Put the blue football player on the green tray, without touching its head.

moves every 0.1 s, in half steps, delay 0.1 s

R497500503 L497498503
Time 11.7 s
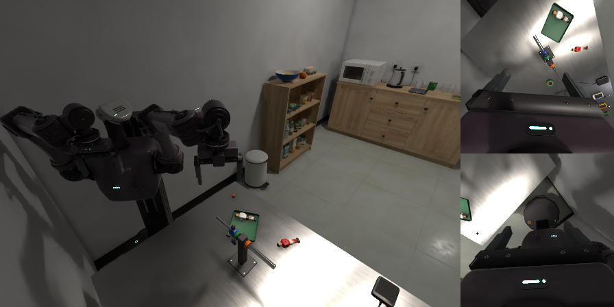C532 R387612398500600500400500492110e315571425 L490606376500600500600500508110e429574428

R497496503 L497496503
R498490501e501494497 L499490503e502494495
R498484501e503484497 L498482501e503484497
R497476503e503476497 L497474503e503476497
R497468503e503468497 L497468503e502470495
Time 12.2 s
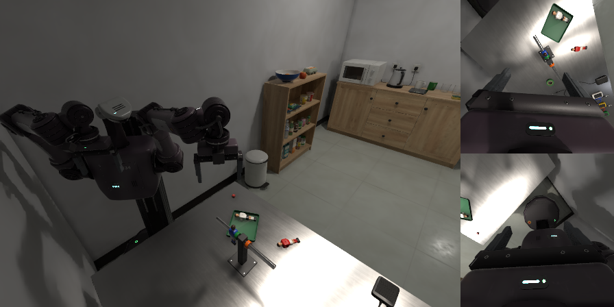C532 R387608398500600500400500492110e315568425 L490602376500600500600500508110e429570428

R497460503e503462497 L497460503e502464495
R499454503e501460496 L497454503e502460495
R499448503e497462492 L498448501e502462493
R496450501e497462492 L498450501e502462493
R496456501e501460496 L496454501e502462495
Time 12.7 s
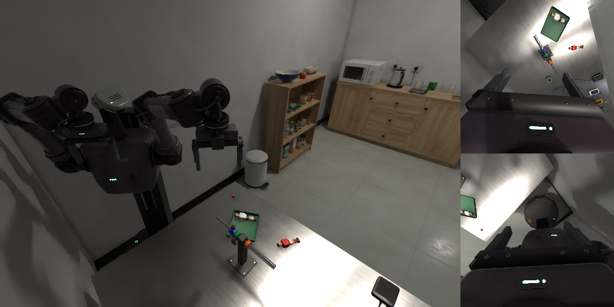C532 R387595398500600500400500492110e315557425 L490590376500600500600500508110e429559428

R496458501e501460497 L497458503e501460497
R497458503e501460497 L497458503e501460497
R497458503e503460497 L497456503e502462495
R499458503e503460497 L497456503e502462495
R498460501e503460497 L496460501e503462497
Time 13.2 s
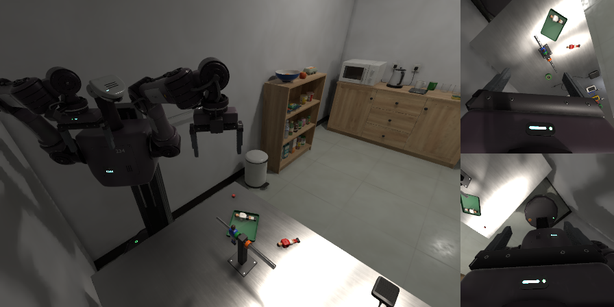C532 R387584398500600500400500492110e315545425 L490578376500600500600500508110e429548428

R496458501e501462496 L496458501e503462497
R497460503e501462496 L497458503e502462495
R497462503e503460497 L497460503e502462495
R497458503e503460497 L497458503e502462495
R497458503e501460497 L499458503e503462497
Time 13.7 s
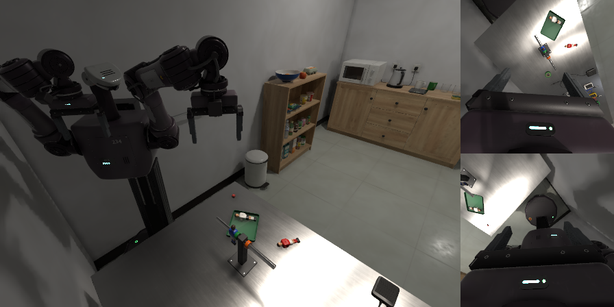C532 R387573398500600500400500492110e315534425 L490567376500600500600500508110e429536428

R496458501e501462496 L499456503e502462495
R496460501e502462495 L497458503e502462495
R497456503e502460495 L496456501e502462495
R497460503e503460497 L496458501e503460497
R497460503e503460497 L497458503e503460497
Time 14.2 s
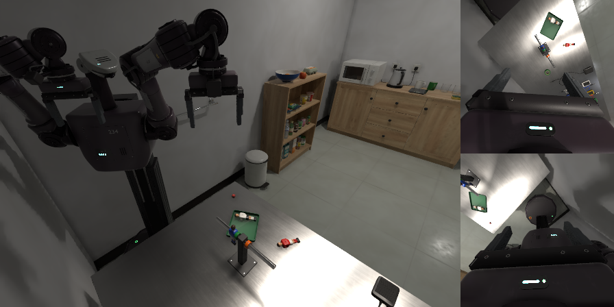C532 R387561398500600500400500492110e314522425 L490555376500600500600500508110e429525428

R499458503e503460497 L497458503e503462497
R499458503e503462497 L497458503e502462495
R497460503e502462495 L497460503e502462495
R496458501e501460496 L497458503e502462495
R496458501e501460497 L497456503e502462495
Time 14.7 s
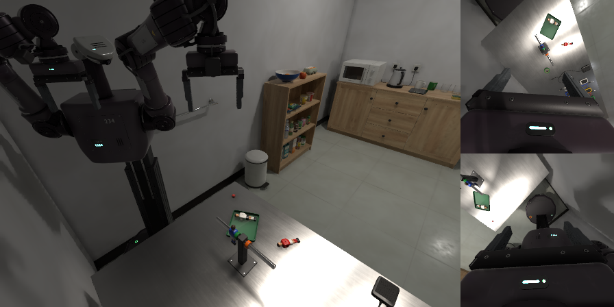C532 R387550398500600500400500492110e315511425 L490544376500600500600500508110e429514428

R497460503e503460497 L497458503e502462495
R497460503e503460497 L497460503e503462497
R497460503e502462495 L497458503e503462497
R497460503e502462495 L497458503e502462495
R496464501e504460499 L496464501e503462497
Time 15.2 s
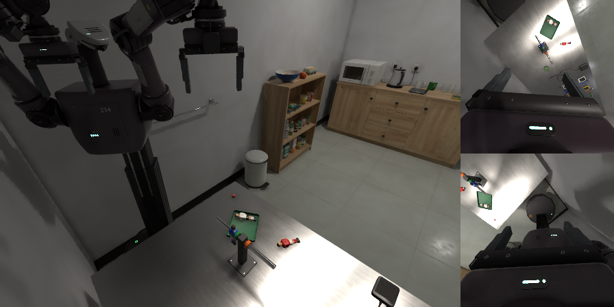C532 R387540398500600500400500492110e315502425 L490534376500600500600500508110e429505428

R496472501e508460499 L496472501e504462499
R497480503e506472498 L497478503e503474497
R497488503e503488497 L497486503e503488497
R497494503 Le502500495
hold
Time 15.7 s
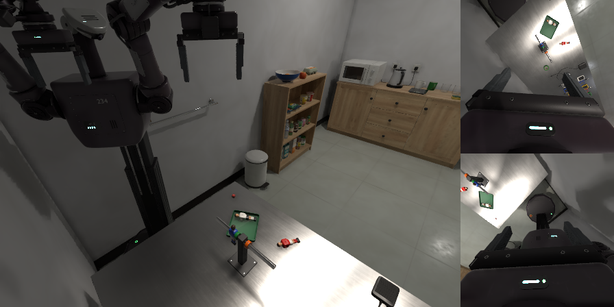C532 R387534398500600500400500492110e315493425 L490528376500600500600500508110e429496428

hold
hold
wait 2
L499500504
L505504507503500497500
L512510509505498496500
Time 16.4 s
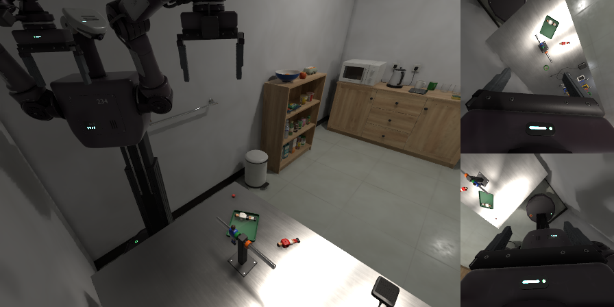C532 R387534398500600500400500492110e315494425 L490529376500600500600500508110e429496428

L519514510508498493500
L524520515511498490500
L530524517513496489500
L536526523515496488500e505518466
L543530529520496486500e505522460
